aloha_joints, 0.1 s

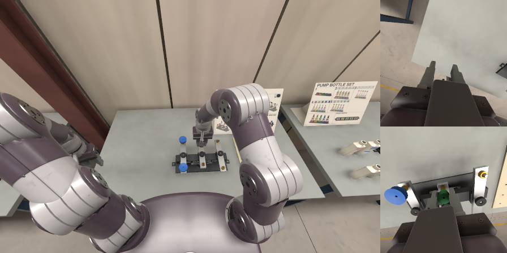R joints -16 19 29 98 -1 34 17, 418 -84 136, 0 -1 -100, 0 -100 1, 29. L joints 43 14 13 117 0 35 -26, 297 414 189, -1 0 -100, 30 -96 0, 40. Torso joints 763. Base. Camera 18 -2 783, 63 -3 -78, -5 -100 0
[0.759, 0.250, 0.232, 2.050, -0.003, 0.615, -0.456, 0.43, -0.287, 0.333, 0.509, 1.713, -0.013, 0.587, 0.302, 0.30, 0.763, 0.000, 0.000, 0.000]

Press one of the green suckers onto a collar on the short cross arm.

[0.759, 0.249, 0.233, 2.050, -0.003, 0.614, -0.456, 0.43, -0.282, 0.330, 0.508, 1.716, 0.000, 0.587, 0.288, 0.46, 0.763, 0.000, 0.000, 0.000]
